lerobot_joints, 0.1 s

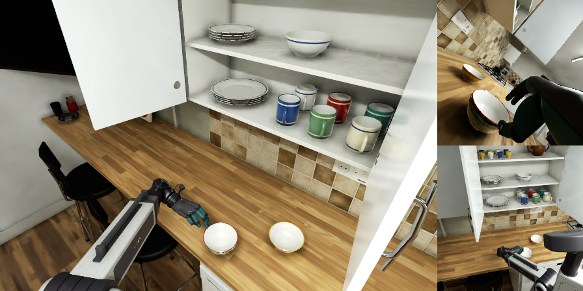R joints 13 79 23 -69 -110 109, 413 -284 1017, -37 -48 -79, -49 -62 61, 42, tips 15 19 122, 24 76 123, 6 76 123, -8 31 78, -18 32 70. Torso joints 706. Camera -272 -323 1863, 83 -4 -56, -5 -100 -1
{"j1.pos": 12.8, "j2.pos": 78.6, "j3.pos": 22.9, "j4.pos": -68.8, "j5.pos": -110.4, "j6.pos": 108.8, "grip.pos": 45, "thumb_x.pos": 15.0, "thumb_y.pos": 18.9, "thumb_z.pos": 121.9, "index_x.pos": 24.0, "index_y.pos": 75.7, "index_z.pos": 123.1, "middle_x.pos": 6.3, "middle_y.pos": 76.3, "middle_z.pos": 122.9, "ring_x.pos": -8.3, "ring_y.pos": 31.3, "ring_z.pos": 77.9, "little_x.pos": -18.1, "little_y.pos": 32.0, "little_z.pos": 70.0, "t1.pos": 706.5}

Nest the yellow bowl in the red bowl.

{"j1.pos": 17.5, "j2.pos": 80.8, "j3.pos": 41.0, "j4.pos": -71.6, "j5.pos": -107.0, "j6.pos": 104.8, "grip.pos": 46, "thumb_x.pos": 14.9, "thumb_y.pos": 18.9, "thumb_z.pos": 122.0, "index_x.pos": 24.0, "index_y.pos": 75.4, "index_z.pos": 123.1, "middle_x.pos": 6.2, "middle_y.pos": 76.2, "middle_z.pos": 123.1, "ring_x.pos": -8.3, "ring_y.pos": 31.2, "ring_z.pos": 77.6, "little_x.pos": -17.9, "little_y.pos": 32.2, "little_z.pos": 70.5, "t1.pos": 706.4}
